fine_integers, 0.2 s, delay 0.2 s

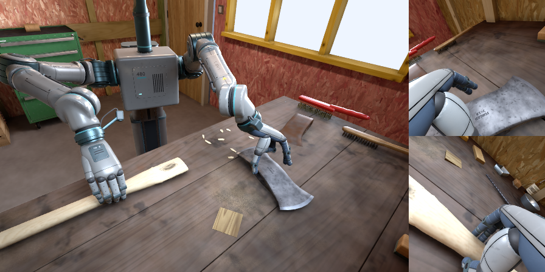R 644 -191 992, 1 0 -100, 96 27 1, 37, tips 16 22 121, 21 75 123, 4 73 123, -12 71 119, -28 71 108. L 724 223 1019, 33 -1 -94, -1 -100 1, 93, tips 15 8 122, 24 -102 120, 6 -103 123, -9 -32 79, -18 -32 70. Camera 1084 -144 1437, -76 33 -57, 37 93 4
64376,-19090,99183,18904,25025,79,3707,1597,2202,12146,2140,7473,12308,433,7344,12295,-1205,7100,11919,-2788,7053,10769,72353,22316,101897,30885,-79,5253,9310,1498,810,12206,2386,-10156,11979,605,-10297,12309,-900,-3179,7882,-1822,-3207,7032

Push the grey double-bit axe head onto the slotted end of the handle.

64378,-19054,98884,18901,25045,44,2212,1814,5903,10548,2021,5113,11769,439,6111,11928,-1218,6509,11802,-2792,7078,10766,72375,22377,100167,30895,82,5273,9310,1500,810,12217,2381,-10101,12016,599,-10318,12306,-905,-3163,7828,-1781,-3197,7072
